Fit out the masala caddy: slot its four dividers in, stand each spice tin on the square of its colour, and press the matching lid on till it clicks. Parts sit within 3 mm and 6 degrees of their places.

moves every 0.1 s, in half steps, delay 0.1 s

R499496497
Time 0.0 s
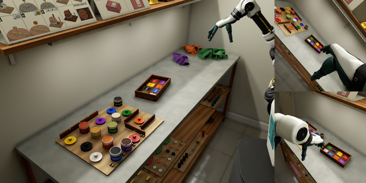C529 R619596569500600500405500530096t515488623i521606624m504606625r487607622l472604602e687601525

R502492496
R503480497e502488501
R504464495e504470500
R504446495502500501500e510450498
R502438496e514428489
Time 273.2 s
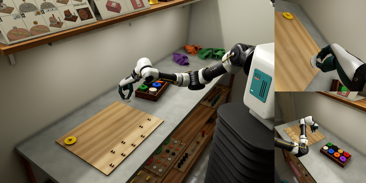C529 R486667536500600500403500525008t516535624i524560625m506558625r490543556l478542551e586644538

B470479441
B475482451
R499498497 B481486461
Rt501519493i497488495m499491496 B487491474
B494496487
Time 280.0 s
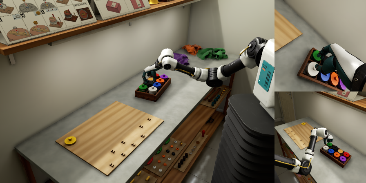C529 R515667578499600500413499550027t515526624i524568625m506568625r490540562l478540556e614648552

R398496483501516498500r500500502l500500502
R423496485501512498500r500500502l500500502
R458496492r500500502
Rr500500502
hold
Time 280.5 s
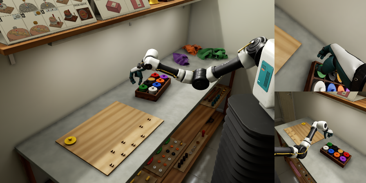C529 R496667575501600499419501558028t515525624i524568625m506568625r490540565l479539560e589641535

hold
hold
B502500503
B508500512
B516501525
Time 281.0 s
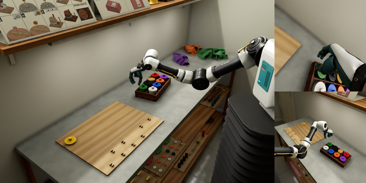C529 R495667574500600500418500558028t515525624i524568625m506568625r490540566l479539560e588641534

B525502539
B532502551
B539503561
B543504568
B546504571
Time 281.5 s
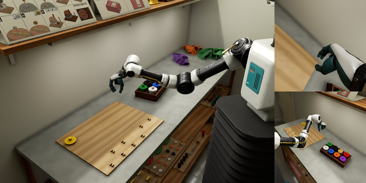C529 R462667545500600500410500543028t515525624i524568625m506568625r490540566l479539560e564641523

B546504573
B544505571
B542505567
B537503559
B531502549
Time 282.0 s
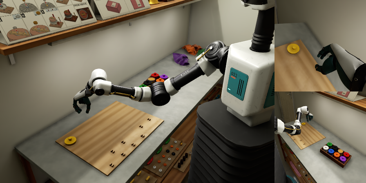C529 R423667492500600500402500519028t515525624i524568625m506568625r490540566l479539560e527642496

B524502537
B515501524
hold
hold
R505494502
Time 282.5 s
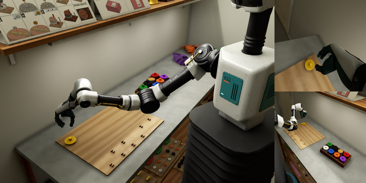C529 R412667469500600500400500510028t515525624i524568625m506568625r490540566l479539560e513642481

hold
hold
hold
hold
hold
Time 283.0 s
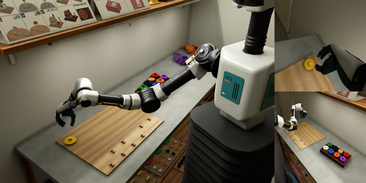C529 R412667469500600500400500510028t515525624i524568625m506568625r490540566l479539560e513641480

hold
hold
hold
hold
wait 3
R500518500
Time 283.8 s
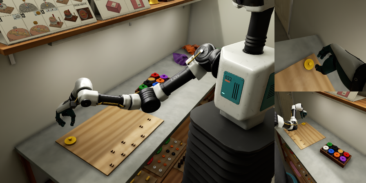C529 R412667469500600500400500510028t515525624i524568625m506568625r490540566l479539560e513641480

R498542499500498500500
R500574500
R500586500
R502584501
R503566499
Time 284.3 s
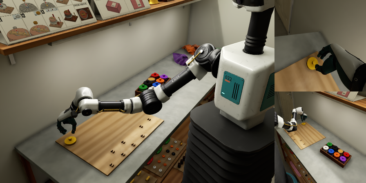C529 R412681469501600500400501509028t515525624i524568625m506568625r490540566l479539560e514643480

R503542499
R504526500
hold
hold
hold
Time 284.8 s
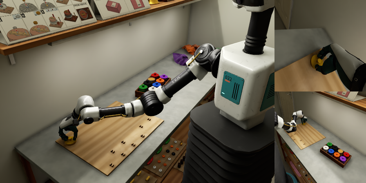C529 R412690469500600500400500509028t515525624i524568625m506568625r490540566l479539560e516645479

Rt500504500i500496500m500496500
R503496499
Ri500496500m500496500
Rt500503500i500496500m500496500
Rt500503500i500496500m500496500
Ri500496500m500496500
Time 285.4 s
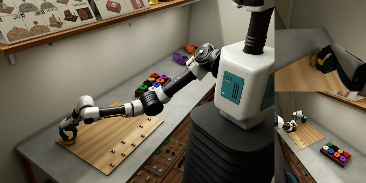C529 R412690469500600500400500509017t515530624i524562625m506563625r490540566l479539560e516645479

Rt500503500i500496500m500496500
Rt500503500i500495500m500496500
Rt500499500i500500499m500495500
Rt500503499i500498499m500499499
Rt501512496i499495498m500496497r500501498l500500498
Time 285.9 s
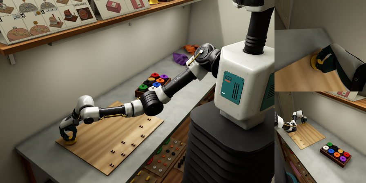C529 R412690469500600500400500509013t515530624i524559625m506557626r490540566l479539560e516645479

Rt502517495i499493498m500495497r500500497l501500497
R504492500
R504476500t501514496i498493498r500500497l501501497
R504452500r500500497
R508424501i498492497m499494497l500500498
